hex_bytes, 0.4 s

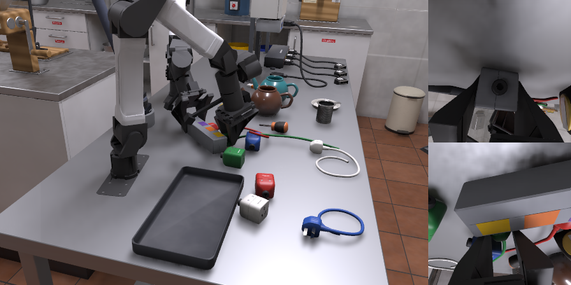R 56 464 952, 28 95 16, -52 1 85, 33. L -49 475 1053, 36 74 -57, 85 0 53, 56. Camera 488, 1 45 90, 100 -3 0

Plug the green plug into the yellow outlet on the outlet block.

800800800800800800B1C7967E686183E7698093F6
